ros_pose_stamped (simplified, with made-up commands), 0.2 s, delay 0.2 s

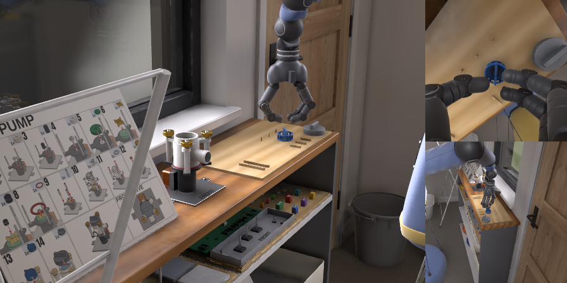R 631 -242 920, -1 0 -100, -70 -72 0, 16, tips 0 -21 158, 15 18 159, -15 18 159. Camera -175 1274 1427, 54 -78 -32, -82 -57 0
pose: {position: {x: 0.6315, y: -0.2417, z: 0.9203}, orientation: {x: 0.927, y: -0.375, z: -0.002, w: 0.002}}
gripper: {position: 0.0164}
thumb: {thumb_x: 0.0000, thumb_y: -0.0213, thumb_z: 0.1577}
index: {index_x: 0.0152, index_y: 0.0177, index_z: 0.1593}
middle: {middle_x: -0.0152, middle_y: 0.0175, middle_z: 0.1592}

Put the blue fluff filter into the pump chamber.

pose: {position: {x: 0.6310, y: -0.2399, z: 0.9046}, orientation: {x: 0.932, y: -0.361, z: -0.001, w: 0.003}}
gripper: {position: 0.0179}
thumb: {thumb_x: 0.0000, thumb_y: -0.0206, thumb_z: 0.1585}
index: {index_x: 0.0152, index_y: 0.0195, index_z: 0.1601}
middle: {middle_x: -0.0152, middle_y: 0.0194, middle_z: 0.1600}
